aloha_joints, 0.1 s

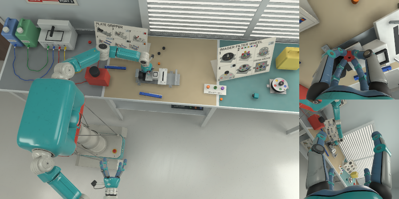R joints 40 42 9 97 128 -89 28, 420 -233 532, -10 99 -7, 92 12 36, 126, tips 0 -73 123, 72 0 123, 0 72 123, -72 0 123. L joints 34 54 -35 61 -115 75 21, 494 513 66, 7 0 -100, 95 29 6, 19, tips 0 17 123, 17 0 123, 0 -16 122, -16 0 123. Torso joints 618. Base. Camera 694 -318 1814, -9 32 -94, 99 10 -6
[0.597, 0.938, -0.613, 1.071, -2.013, 1.307, 0.362, 0.15, 0.000, 0.017, 0.123, 0.017, 0.000, 0.123, 0.000, -0.016, 0.122, -0.016, 0.000, 0.123, 0.703, 0.732, 0.156, 1.690, 2.241, -1.552, 0.490, 1.00, 0.000, -0.073, 0.123, 0.072, 0.000, 0.123, 0.000, 0.072, 0.123, -0.072, 0.000, 0.123, 0.618, 0.000, 0.000, 0.000]

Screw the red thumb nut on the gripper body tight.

[0.618, 0.957, -0.668, 1.073, -1.979, 1.284, -0.120, 0.04, 0.000, 0.000, 0.113, -0.006, 0.000, 0.109, 0.000, 0.007, 0.109, 0.007, 0.000, 0.109, 0.702, 0.732, 0.156, 1.689, 2.241, -1.554, 0.488, 1.00, 0.000, -0.073, 0.123, 0.072, 0.000, 0.123, 0.000, 0.072, 0.123, -0.072, 0.000, 0.123, 0.619, 0.000, 0.000, 0.000]
